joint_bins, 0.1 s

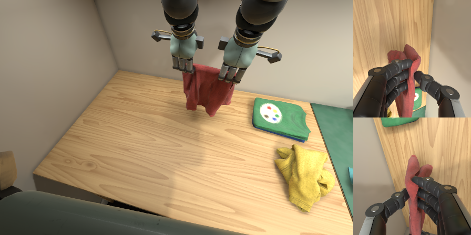R joints 136 20 -117 104 -68 19 3, 574 -87 293, 34 0 -94, -92 18 -34, 5, tips 0 -11 144, 23 9 145, 0 12 147, -23 10 146. L joints 129 21 -110 100 -69 12 -21, 603 56 295, 41 -7 -91, 89 -18 41, 6, tips 0 12 144, 23 -8 146, 0 -12 147, -23 -10 146. Torso joints 661. Base. Head 10 52. Camera 132 12 601, 60 11 -79, 17 -99 0

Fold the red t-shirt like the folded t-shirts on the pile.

132 129 132 132 125 131 131 0 128 128 128 128 128 128 128 128 128 128 128 128 132 130 131 134 125 130 131 0 128 128 128 128 128 128 128 128 128 128 128 128 128 128 128 128 128 128
